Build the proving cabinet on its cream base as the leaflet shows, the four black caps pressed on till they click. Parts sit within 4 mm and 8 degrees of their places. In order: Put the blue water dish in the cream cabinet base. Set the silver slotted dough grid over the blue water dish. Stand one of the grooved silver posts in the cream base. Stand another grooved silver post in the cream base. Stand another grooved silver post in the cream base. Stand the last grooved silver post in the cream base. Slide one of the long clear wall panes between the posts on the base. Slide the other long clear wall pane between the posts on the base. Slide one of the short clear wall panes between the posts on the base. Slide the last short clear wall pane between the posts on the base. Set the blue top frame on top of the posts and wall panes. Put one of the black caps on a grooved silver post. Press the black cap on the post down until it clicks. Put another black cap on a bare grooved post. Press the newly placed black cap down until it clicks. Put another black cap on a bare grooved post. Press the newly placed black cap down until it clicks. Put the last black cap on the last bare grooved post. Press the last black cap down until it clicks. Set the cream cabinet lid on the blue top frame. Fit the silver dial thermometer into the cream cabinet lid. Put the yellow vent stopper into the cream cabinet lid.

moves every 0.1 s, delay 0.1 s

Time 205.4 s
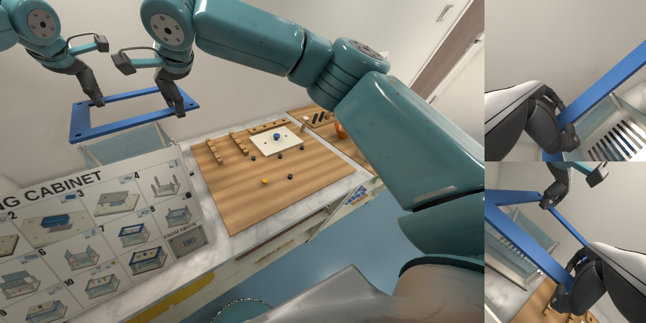C546 R455552349500600500442500581014t518526607i518567608m506544563e540524329 L399552361500600500559500419015t517474607i518434608m506455563e403513269 E478546

hold
hold
hold
hold
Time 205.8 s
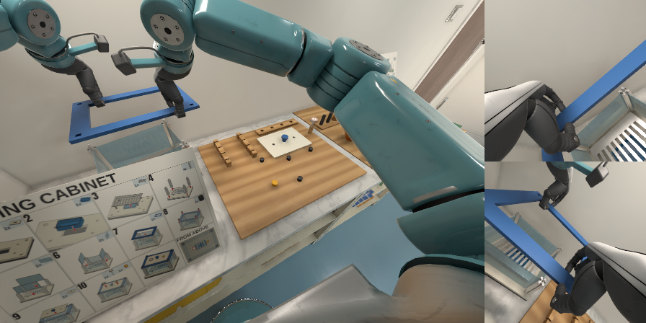C546 R455552349500600500442500581014t518526607i518567608m506544563e540524329 L399552361500600500559500419015t517474607i518434608m506455563e402513269 E478546

hold
hold
hold
hold
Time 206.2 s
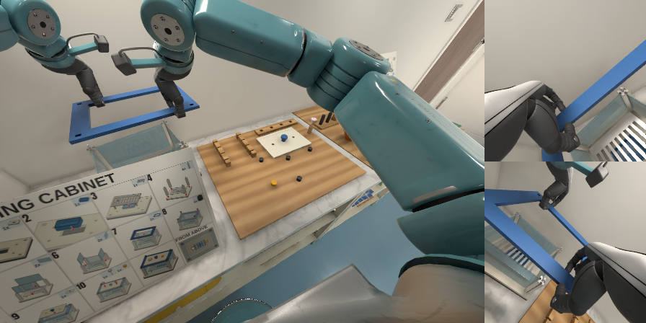C546 R455552349500600500442500581014t518526607i518567608m506544563e540524329 L399552361500600500559500419015t517474607i518434608m506455563e403513269 E478546

hold
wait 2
R494508501500499500500 L493507499500499500500
R486517502500498500500 L486517499500498500500
R479525503500498500500 L478526499500497500500
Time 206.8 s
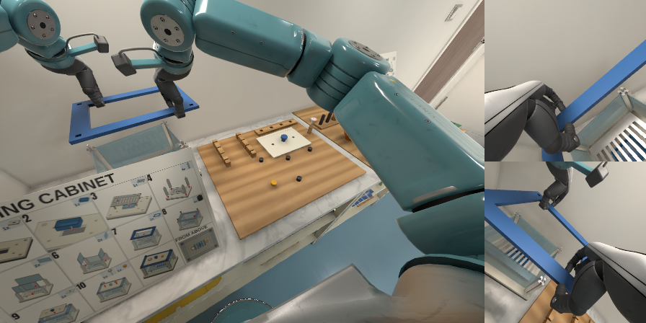C546 R454553349500600500441500581014t518526607i518567608m506544563e539524329 L398553361500600500559500419015t517474607i518434608m506455563e402513269 E478546

R476529504500497500500 L475529498500497500500
R475531504500497500500 L474532497500497500500
R476532504500497500500 L475532498500497500500
R482531503 L482531499500498500500
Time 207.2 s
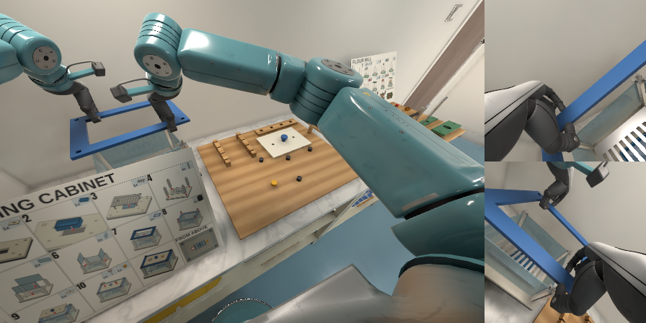C546 R444565350500600500438500578014t518526607i518567608m506544563e531531328 L388565360500600500563500422015t517474607i518434608m506455563e397520268 E478546

R490529502 L490528499t500493497i501510495e496510501
R497523501500499501500 L497523500
R500517500 L500516500
R500509500 L500510500500499500500
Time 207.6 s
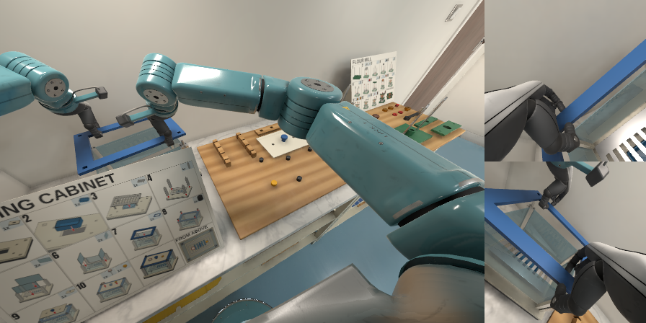C546 R439577351500600500436500577014t518526607i518567608m506544563e527537327 L383577360500600500564500423015t517474607i517434608m506455563e395525268 E478546

hold
hold
hold
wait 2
R500501500501500500500 L500500500501500500500
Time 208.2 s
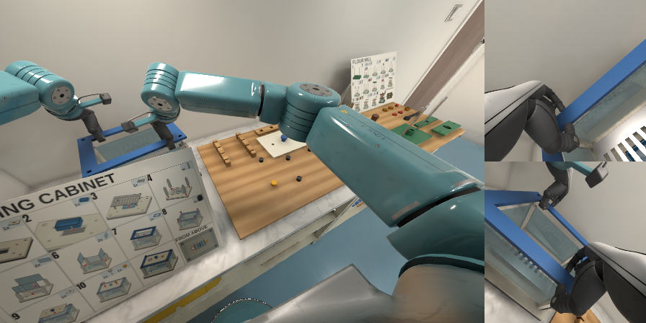C546 R439580351500600500436500577014t518526607i518567608m506544563e528539327 L383580360500600500564500424015t517474607i517434608m506455563e395526268 E478546

R500503500 L500502499
R500505499502500500500e501499500 L500504499502500500500
R500506499e501499501 L501505500
R500505500 L500504500
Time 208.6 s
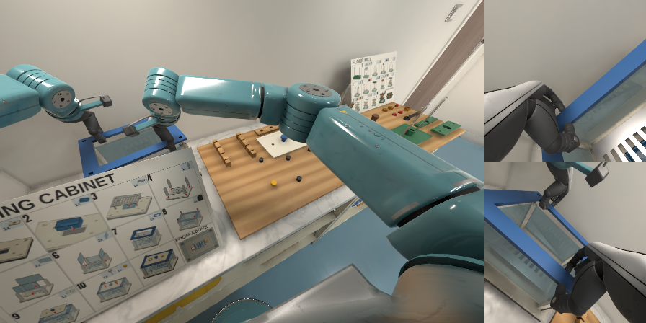C546 R439581351500600502436498577014t518526607i518567608m506544563e528539327 L383581360500600502564501423015t517474607i517434608m506455563e394527267 E478546

R500505501 L500505500
R500505500 L500505500
R500506499 L501506500
R500506500 L500506500500500501500
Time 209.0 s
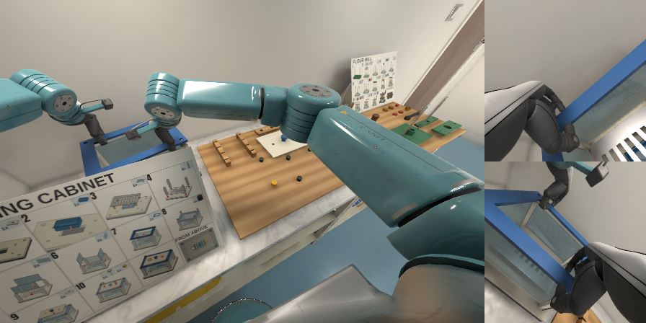C546 R439583351500600502436498577014t518526607i518567608m506544563e528540327 L383583360500600502564502423015t517474607i517434608m506455563e393527267 E478546

R500506500 L500506500
R500505500 L500505500
R500505500 L500505500
R500505500 L500504500
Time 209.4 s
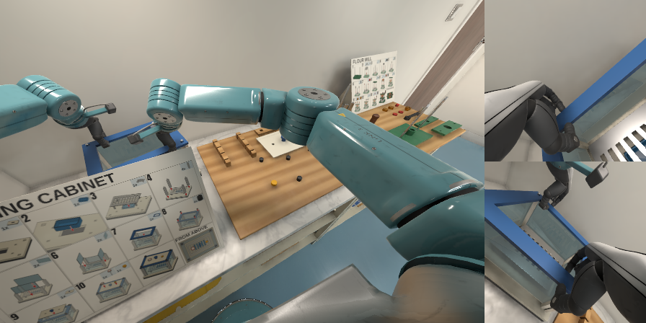C546 R439586351500600502436498577014t518526607i518567608m506544563e528541327 L383585360499600502564502423015t517474607i517434608m506455563e393528267 E478546

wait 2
Rt501506498i501491496 L500501500
Rt500503499i500496498 Lt500497499i501504498
Rt500499500i500500501 L500500500t500501500i500499500
Ri500501500
Rt500498500i500502500 Lt500502500i500498500
Rt500497500i500502500 Lt500503500i500498500
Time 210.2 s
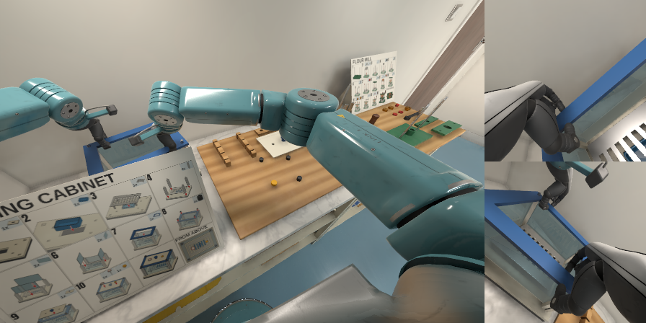C546 R439587351500600502436498577016t518525607i518568608m506544563e528542327 L383586360499600502564502423016t517475607i517432608m506455563e393529267 E478546

Rt500495501i500504500 Lt499505500i499496500
Rt498491501i499509500m500499505 Lt498509500i498491499m500501505
Rt498494500i498508499m500500506 Lt499506500i499492499m500502507
Rm500500506 Lm500502507
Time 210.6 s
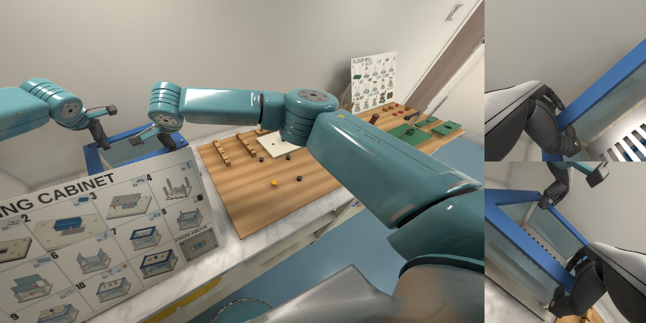C546 R439587351500600502436498577024t517519607i518573608m506544564e528542327 L383586360499600502564502423024t516481607i516427608m506456564e393529267 E478546

Rm500500506 Lt501501500m500500506
Rm500499505
Lm500499503
Rm500500502
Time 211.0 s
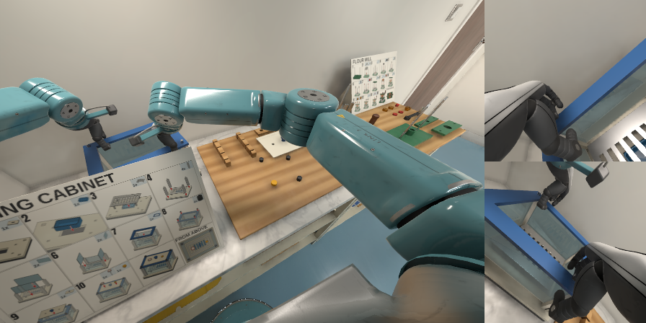C546 R439587351500600502436498577029t516516607i516578607m506543572e528542327 L383586360499600502564502423030t516484607i516422607m506457573e393529267 E478546

hold
R500499500 L500499500
L500498500
R500495500 L500490500
R500491500 L500479500
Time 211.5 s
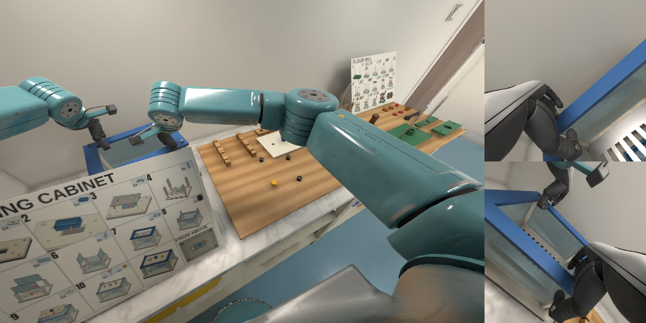C546 R439586351500600502436498577029t516516607i516578607m506543574e528542327 L383586360499600502564502423030t516484607i516422607m506456574e393529267 E478546

R500487500 L502465498500498500500
R500487500 L505455495500496500500e503476495
R500486500e499496499 L508449491500494499500e505470495
R500485500e500491500 L510447489499492499500
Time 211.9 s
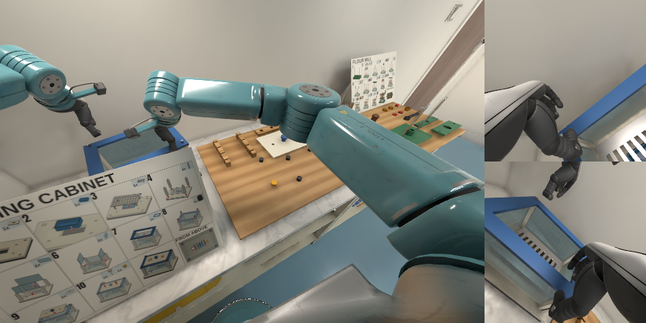C546 R439582351500600502436498577029t516516607i516578607m506543574e528540327 L384570359499600503567502426030t516484607i516422607m506456574e394523266 E478546

R501487500 L513450485498491500500
R501488500 L516451482499490500500
R500489499 L522458475499491500500
R500490500 L528468469499493500500e499474483
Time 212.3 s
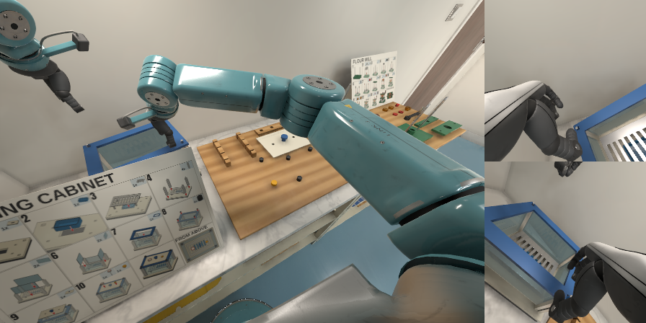C546 R439576351500600502436498577029t516516607i516578607m506543574e528536327 L390548351500600502577501436030t516484607i516422607m506456574e396510263 E478546

R500494500 L521482475499496500500
L510493488
hold
R499500501
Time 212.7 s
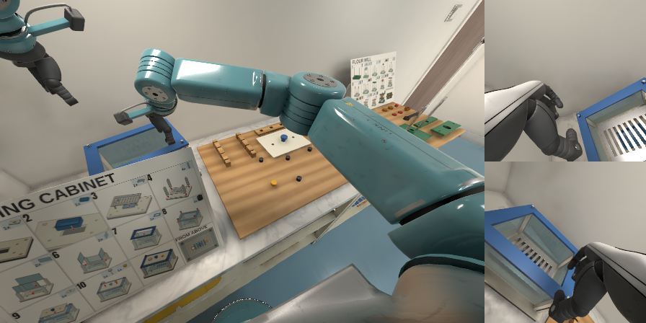C546 R439574351500600502436498577029t516516607i516578607m506543574e528535327 L397542343499600501580501440030t516484607i516422607m506456574e396503258 E478546

hold
hold
Rt501499502i500502503m500500501
Rt502494510i501509512m499502516
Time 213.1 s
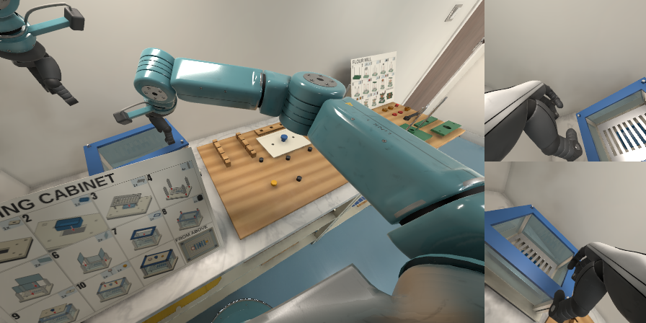C546 R439574351500600502436498577029t516516607i516578607m506543574e528535327 L397542344500600501580501440030t516484607i516422607m506456574e396503258 E478546

Rt502485515i502519516m499514536
Rt498477513i505523512m500545546
Rt498480507i506516505m501559533
Rt501488501i504504501
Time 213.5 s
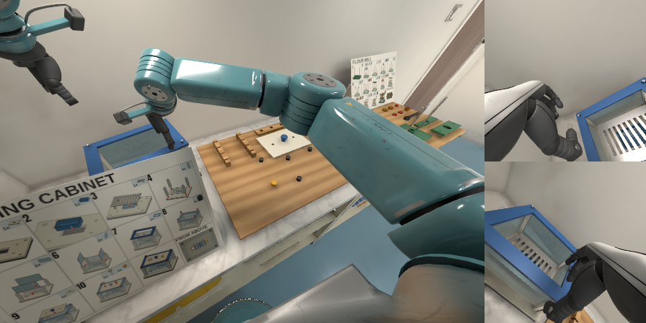C546 R439574351500600502436498577075t516497623i519603625m505571620e528535327 L397542344500600501580501440030t516484607i516422607m506456574e396503258 E478546

Rt500495500i503501500m501524501
Rt499497499
hold
hold
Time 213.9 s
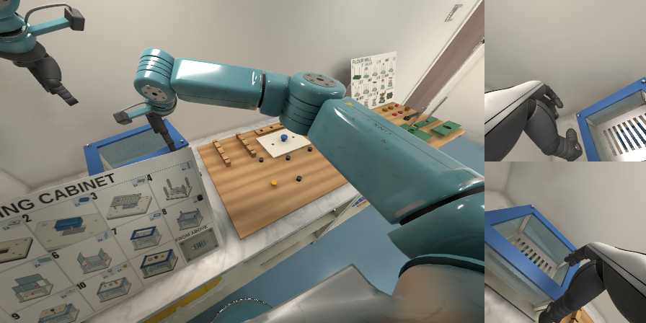C546 R439574351500600502436498577096t516488623i523605625m506606626e528535327 L397542344500600501580501440030t516484607i516422607m506456574e396503258 E478546

R511502503500504500500t500508502i501497501m500497500 L515499483500499500500
R522503507500508500500t500514502i501491501m500492500 L531497466500497499500
R534504510500512500500t500516501i500489501m500489500 L538496458e494484480
R540505512500515500500t500512500i500489500m500489500 L538497458499498500500
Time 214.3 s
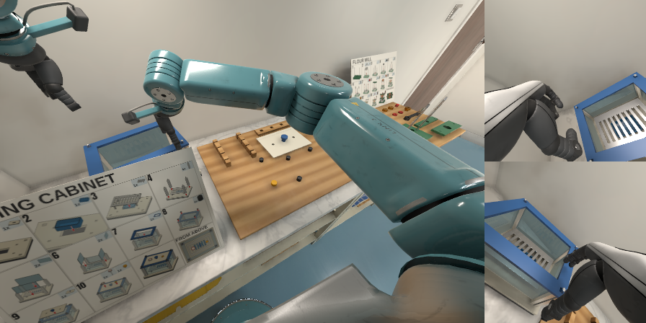C546 R445574353500600502442498582086t515498625i524598626m506601626e531535328 L406541335500600501581501442030t516484607i516422607m506456574e394501255 E478546

R545510514500517500500t500510500i500490500m500489500 L537498459499497500500
R546514514499517500500t500511500i500490500m500488500 L534498462
R547516514499517499500t500513500i500490500m500488500e532505504 L524498472499498499500
R547517514499517499500t500511500i500490500m500488500e531505502 L514499484
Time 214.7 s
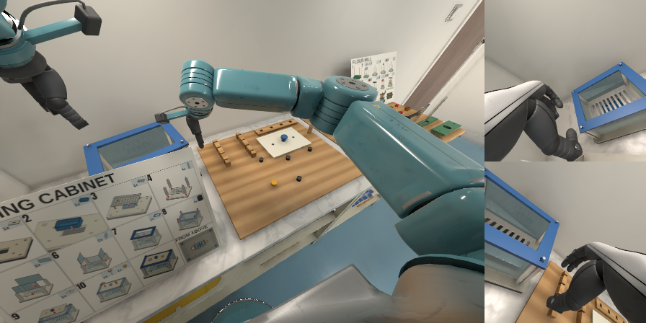C546 R464579359499600502464498593058t515512625i524585626m506586626e545538331 L420540318500600501583501444030t516484607i516422607m506456574e393496248 E478546

R546519515499517499500t500509500i500489500m500488500e531507500 L508500491
R545520514500517500500t500502500i500493500m500494500e528509499 L508499492499500500500
R545522513500517500500t500503500i500494500m500494500e527510498 L508499492
R544524513499516500500t500502499i500497499m500498499 L507500492
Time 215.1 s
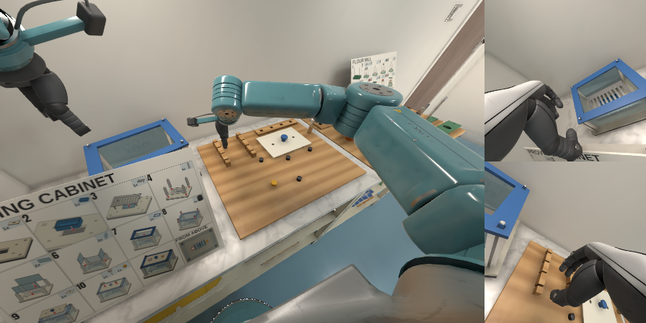C546 R484587365500600501488499599037t515521625i524574626m506574626e558541331 L424540314500600501583500445030t516484607i516422607m506456574e394494247 E478546

R543525514499516500500t500508498i500495499m500495499 L507500493499499500500
R542525513500516500500t500501500i500498500m500499500 L506499493
R540524512500515500500t500505500i500497500m500497500 L505499494
R536522511500513500500t500497500i500501500m500501500 L504500495
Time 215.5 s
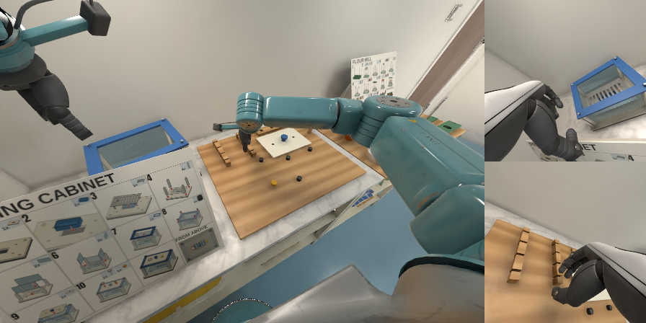C546 R502598371500600501512499599029t515526624i524569625m506570625e570546329 L427540311500600500584500446030t516484607i516422607m506456574e395493247 E478546

R531519509500511499500t500498500e514504495 L504500495
R525515508500509499500m500501500 L504500496
R519511506500507500500 L504500496
R513508504500505500500 L504500496
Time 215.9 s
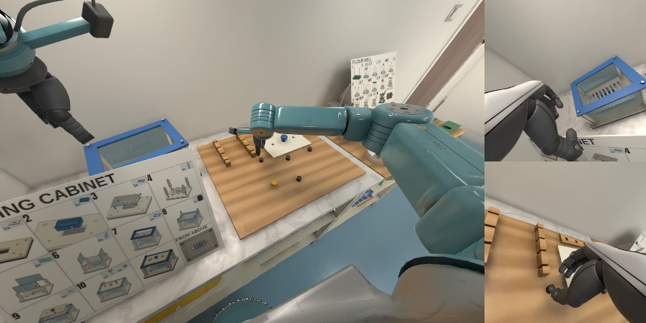C546 R514605375500600500527500596031t515524624i524570625m506571625e576549327 L429540309500600500584500446030t516484607i516422607m506456574e395492247 E478546

R507504502500503500500 L503500497
hold
hold
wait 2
R499508500
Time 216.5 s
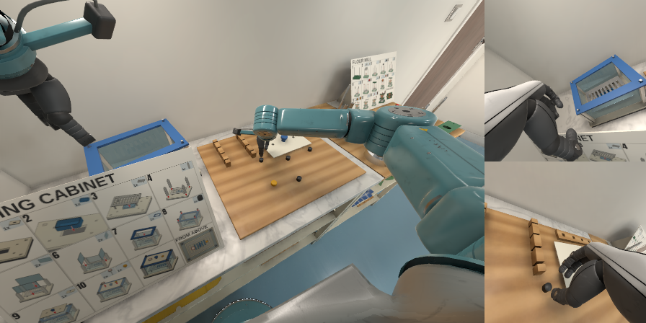C546 R517607375500600500531500595031t515524624i524570625m506571625e578550327 L430540308500600500584500446030t516484607i516422607m506456574e395492246 E478546

R499516501
R500522501
R500522500t500502500i500498500m500498500
R499518500t500504500i500496500m500496500
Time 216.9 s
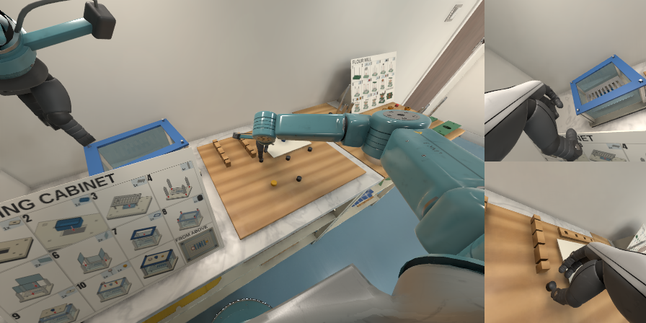C546 R517613376500600500531500595031t515524624i524570625m506571625e577553326 L430540308500600500584500446030t516484607i516422607m506456574e395492246 E478546

R499513500m500496500
R500507500t500503500i500496500m500496500
Rt500503500i500496500m500496500
Rt500503500i500496500m500496500
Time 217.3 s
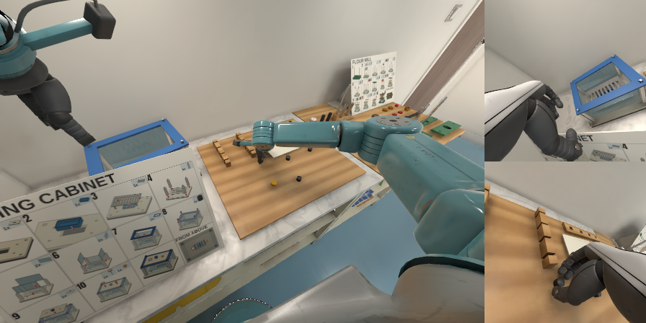C546 R516618376500600500531500595023t515528624i524566625m506566625e576555326 L430540308500600500584500446030t516484607i516422607m506456574e395492246 E478546

Rt500503500i500496500m500496500
Rt500503500i500496500m500496500
Rt500503500i500496500m500496500
Rt499503500i500495500m500496500
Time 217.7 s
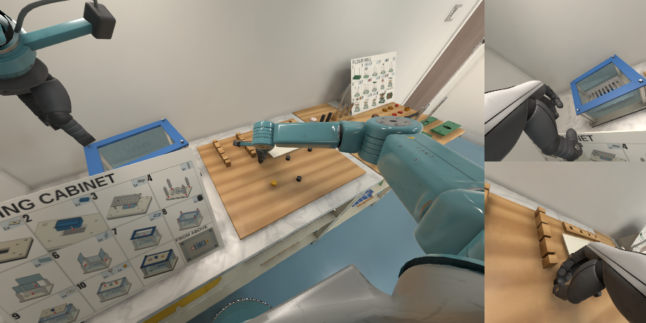C546 R517619376500600500531500595015t516531624i524561625m506561625e576555326 L430540308500600500584500446030t516484607i516422607m506456574e395492246 E478546

Rt499499500i500499500m500498500
Rt500503499i499499499m500499499
Rt501508498i499498499m500498499
R500498500t501511497i499496499m500497498
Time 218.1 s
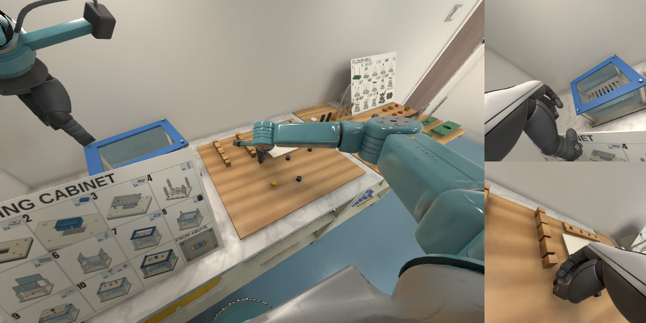C546 R517618376500600500531500595013t515531624i524559625m506559625e576555326 L430540308500600500584500446030t516484607i516422607m506456574e395492246 E478546

R500487501500499500500m500496498
R500473503i499495498m500495498e504485502
R501461510500497500500e504479503
R503455519500495500500e504478502 Le501497498
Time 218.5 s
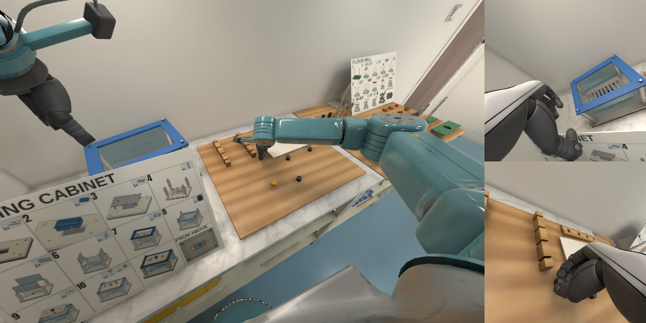C546 R517613376500600500530500595010t515533624i524559625m506559625e577552326 L430540308500600500584500446030t516484607i516422607m506456574e395492246 E478546

R505453527500493500500e503479501
R506454531500491500500e500480502
R506455533500491500500e498481502
R505456533500491500500e494482503
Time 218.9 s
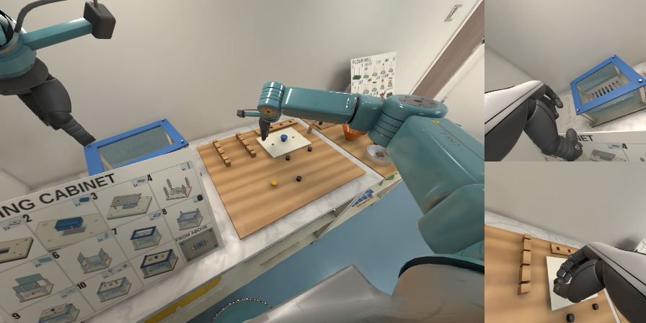C546 R518594386500600500520500598010t515533624i523559625m507559625e578544327 L430540308500600500584500446030t516484607i516422607m506456574e395491246 E478546

R504460529500492500500e491484503
R504466525501493500500e492486502
R504474519501495500500
R503480514501496500500
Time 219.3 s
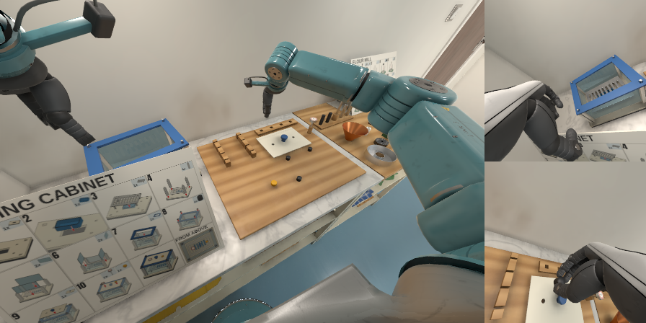C546 R520577399500600500508500600010t515533624i523559625m507559625e575536328 L430540308500600500584500446030t516484607i516422607m506456574e395491246 E478546

R501489508
R500496503
hold
hold
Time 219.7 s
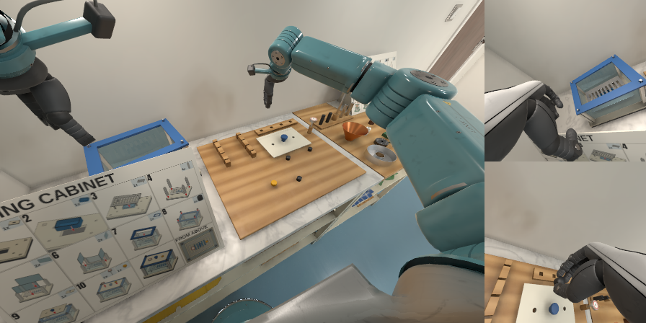C546 R521571403500600501505499600010t515533624i523559625m507559625e573534329 L430540308500600500584500446030t516484607i516422607m506456574e396491246 E478546

B500500502
B499499509
B499497519
B498495529
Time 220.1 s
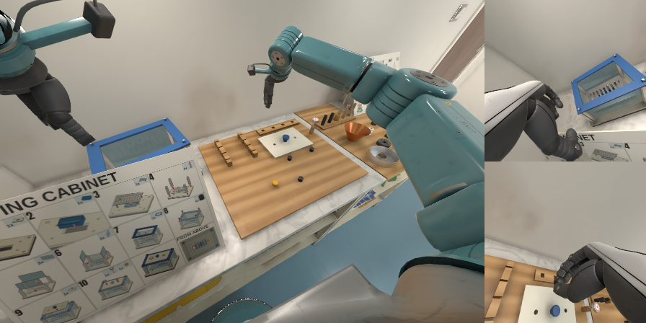C546 R521571403500600501505499600010t515533624i523559625m507559625e574534328 L430540308500600500584500446030t516484607i516422607m506456574e396491247 E478546

B497494538
B497493547
B497491555
B496490562
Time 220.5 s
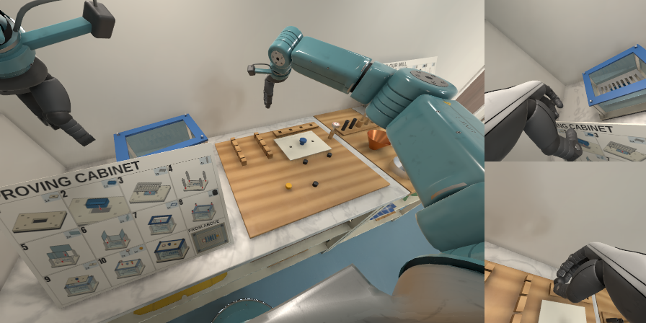C546 R521571403500600501505499600010t515533624i523559625m507559625e575534327 L430540308500600500584500446030t516484607i516422607m506456574e396491248 E478546

B496489567
B496489571
B496488575
L500500500500499500500 B496488578
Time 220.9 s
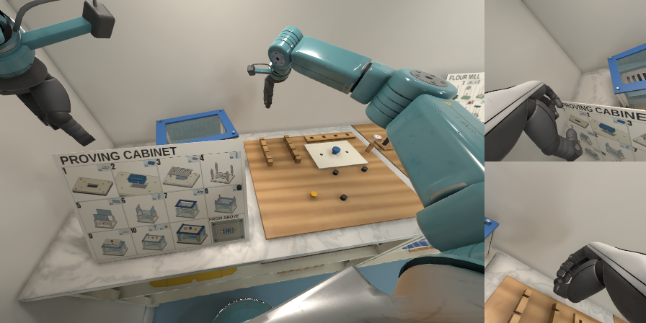C546 R521571403500600501505499600010t515533624i523559625m507559625e576534327 L430540308500600500584500446030t516484607i516422607m506456574e396491249 E478546

B495488579
L500499500500500500500 B495488578
B496488576
B496488573
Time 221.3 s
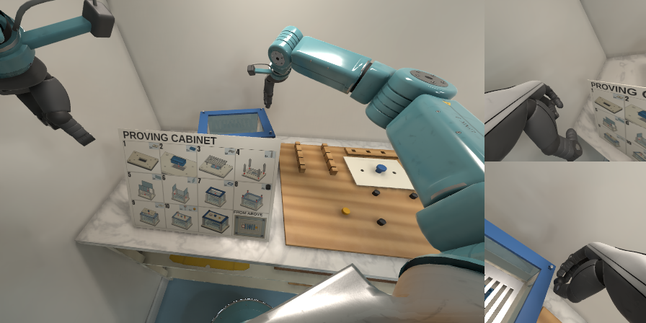C546 R521571403500600501505499600010t515533624i523559625m507559625e576534327 L430540308500600500584500446030t516484607i516422607m506456574e396491249 E478546

B496489569
B496490564
B496491558
B497492550
